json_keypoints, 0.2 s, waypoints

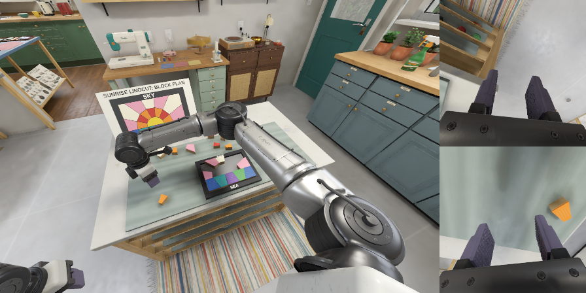R 583 -191 821, 0 0 -100, -97 25 0, 60. L 520 132 821, 0 1 -100, 35 94 1, 42. Base. Head -60 47. Camera 200 -69 1322, 34 -59 -74, -87 -50 0
{"right": {"points": [583.5, -191.0, 941.0, 622.0, -201.2, 821.0, 544.7, -181.4, 821.1]}, "left": {"points": [519.9, 131.0, 940.8, 531.2, 160.7, 821.0, 509.4, 102.5, 820.6]}, "base": [0.0, 0.0, 0.000], "head": [-1.049, 0.829]}

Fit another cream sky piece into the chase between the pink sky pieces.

{"right": {"points": [603.2, -221.2, 942.0, 642.8, -225.2, 822.0, 563.3, -217.8, 822.1]}, "left": {"points": [519.9, 130.9, 940.7, 531.1, 160.7, 820.9, 509.4, 102.5, 820.5]}, "base": [-0.2, -0.2, 0.000], "head": [-1.047, 0.829]}
